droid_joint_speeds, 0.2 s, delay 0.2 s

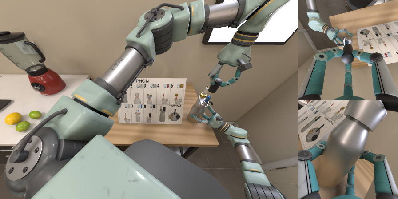R joints 37 15 -32 55 -76 74 153, 596 -10 895, 20 98 3, 98 -20 -2, 62, tips 0 -63 146, 16 21 143, -18 22 143. L joints 111 3 -91 63 -115 124 158, 545 -16 1164, 0 1 -100, -77 64 1, 26, tips 0 20 145, 19 -11 146, -19 -11 146. Torso joints 391. Base. Head 33 47. Camera 93 41 1426, 57 37 -73, 54 -84 0

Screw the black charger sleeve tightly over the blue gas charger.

[0.00, 0.00, 0.00, 0.00, 0.00, 0.00, 0.00, 0.67, 0.000, 0.000, 0.000, 0.000, 0.000, 0.000, 0.000, 0.000, 0.000, -0.01, -0.01, 0.00, -0.01, 0.00, -0.01, 0.01, 0.92, 0.000, 0.000, 0.000, 0.000, 0.000, 0.000, 0.000, 0.000, 0.000, 0.000, 0.000, 0.000, 0.00, 0.00, 0.00]
